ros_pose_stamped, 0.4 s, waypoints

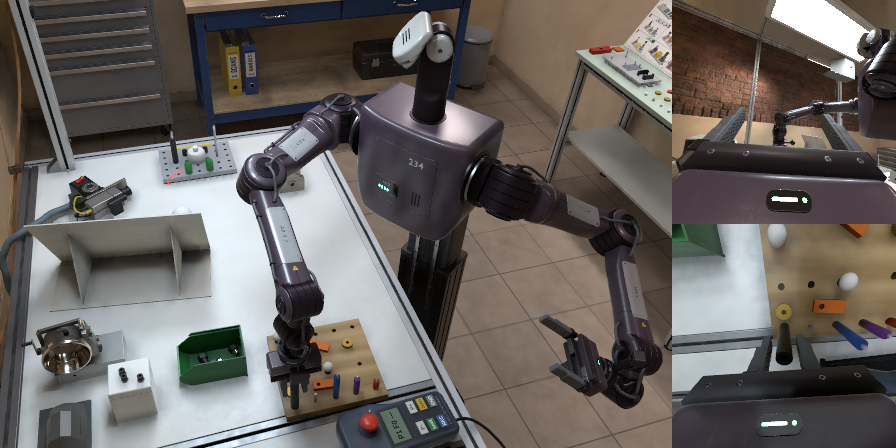R 526 18 89, 0 -1 -100, -82 57 0, 34. L 251 445 318, 45 -69 57, -84 -55 0, 110. Base. Camera 1140 567 1282, -61 -45 -65, -62 79 3
right_pose: {position: {x: 0.5263, y: 0.0178, z: 0.0885}, orientation: {x: 0.461, y: -0.887, z: 0.003, w: 0.002}}
right_gripper: {position: 0.0344}
left_pose: {position: {x: 0.2510, y: 0.4455, z: 0.3182}, orientation: {x: 0.409, y: -0.221, z: 0.778, w: 0.422}}
left_gripper: {position: 0.1100}
base: {forward: 0.0000, left: 0.0000, turn_left: 0.000}

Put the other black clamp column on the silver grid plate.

right_pose: {position: {x: 0.5261, y: 0.0181, z: 0.0826}, orientation: {x: 0.462, y: -0.887, z: 0.002, w: 0.001}}
left_pose: {position: {x: 0.2507, y: 0.4452, z: 0.3183}, orientation: {x: 0.409, y: -0.221, z: 0.778, w: 0.422}}
